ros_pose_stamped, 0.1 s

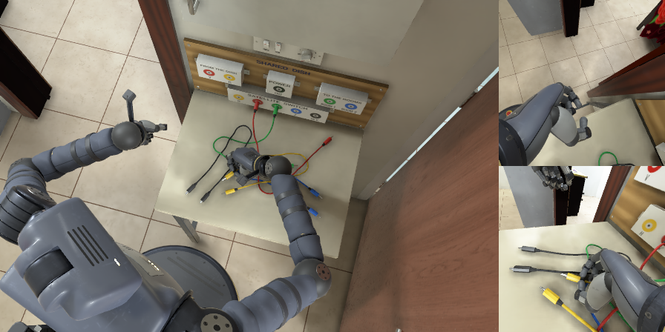R 486 10 1, -34 17 -93, 45 89 0, 0, tips 17 34 107, 19 56 108, 7 43 70, -10 41 62, -21 40 56. L 462 252 101, 62 -35 -70, 19 -80 57, 11, tips 17 -29 107, 17 -65 108, 7 -43 74, -10 -40 66, -21 -39 59. Base. Camera 150 -266 1368, 26 17 -95, 54 -84 0
right_pose: {position: {x: 0.4858, y: 0.0096, z: 0.0013}, orientation: {x: -0.226, y: -0.955, z: -0.042, w: 0.188}}
right_gripper: {position: 0.0003}
right_thumb: {thumb_x: 0.0169, thumb_y: 0.0343, thumb_z: 0.1067}
right_index: {index_x: 0.0194, index_y: 0.0556, index_z: 0.1081}
right_middle: {middle_x: 0.0065, middle_y: 0.0435, middle_z: 0.0696}
right_ring: {ring_x: -0.0097, ring_y: 0.0407, ring_z: 0.0618}
right_little: {little_x: -0.0210, little_y: 0.0400, little_z: 0.0559}
left_pose: {position: {x: 0.4618, y: 0.2520, z: 0.1008}, orientation: {x: 0.902, y: 0.189, z: 0.292, w: 0.257}}
left_gripper: {position: 0.0106}
left_thumb: {thumb_x: 0.0174, thumb_y: -0.0287, thumb_z: 0.1066}
left_index: {index_x: 0.0175, index_y: -0.0654, index_z: 0.1075}
left_middle: {middle_x: 0.0066, middle_y: -0.0432, middle_z: 0.0744}
left_ring: {ring_x: -0.0097, ring_y: -0.0405, ring_z: 0.0661}
left_little: {little_x: -0.0214, little_y: -0.0394, little_z: 0.0593}
base: {forward: 0.0000, left: 0.0000, turn_left: 0.000}

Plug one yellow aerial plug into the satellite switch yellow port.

right_pose: {position: {x: 0.4865, y: 0.0088, z: 0.0062}, orientation: {x: -0.227, y: -0.955, z: -0.042, w: 0.188}}
right_gripper: {position: 0.0000}
right_thumb: {thumb_x: 0.0189, thumb_y: 0.0483, thumb_z: 0.0987}
right_index: {index_x: 0.0214, index_y: 0.0426, index_z: 0.1001}
right_middle: {middle_x: 0.0065, middle_y: 0.0442, middle_z: 0.0689}
right_ring: {ring_x: -0.0097, ring_y: 0.0415, ring_z: 0.0611}
right_little: {little_x: -0.0210, little_y: 0.0400, little_z: 0.0549}
left_gripper: {position: 0.0105}
left_thumb: {thumb_x: 0.0181, thumb_y: -0.0280, thumb_z: 0.1062}
left_index: {index_x: 0.0174, index_y: -0.0653, index_z: 0.1080}
left_middle: {middle_x: 0.0065, middle_y: -0.0433, middle_z: 0.0746}
left_ring: {ring_x: -0.0097, ring_y: -0.0405, ring_z: 0.0659}
left_little: {little_x: -0.0209, little_y: -0.0395, little_z: 0.0587}
